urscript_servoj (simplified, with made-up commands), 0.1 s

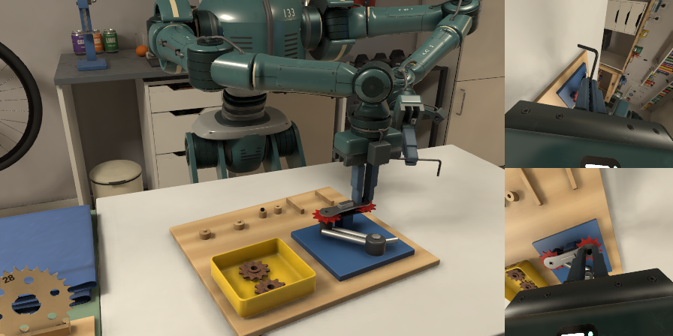R joints 87 -2 -89 50 -93 89 -129, 556 31 888, 0 0 -100, -2 100 0, 14. L joints 104 57 -126 126 9 -40 4, 515 160 926, 80 -35 -49, 45 -19 87, 3. Torso joints 346. Base. Camera 1187 -393 1271, -87 29 -41, 32 95 -1
right: servoj([1.5147, -0.0433, -1.5568, 0.8765, -1.6234, 1.5489, -2.2458])
right: rq_move(223)
left: servoj([1.8161, 0.9938, -2.2020, 2.1966, 0.1643, -0.6912, 0.0631])
left: rq_move(248)
set_torso([0.346])
set_base([0.000, 0.000, 0.0000])

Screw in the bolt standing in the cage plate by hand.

right: servoj([1.5153, -0.0436, -1.5588, 0.8808, -1.6264, 1.5465, -2.1223])
right: rq_move(251)
left: rq_move(254)
